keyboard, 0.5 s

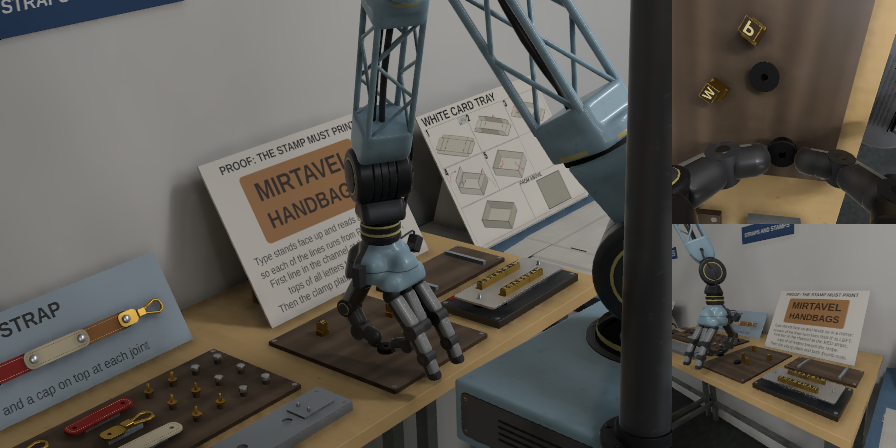R 27 775 1531, 0 100 0, 78 0 -62, 19, tips 0 -23 158, 30 105 171, 0 19 160, -30 105 171. Base. Camera 809, -2 35 94, 100 6 0

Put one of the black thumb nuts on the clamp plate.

> d34 r22 w38 q5 x15 index 0 -2 0 ring 0 -2 0
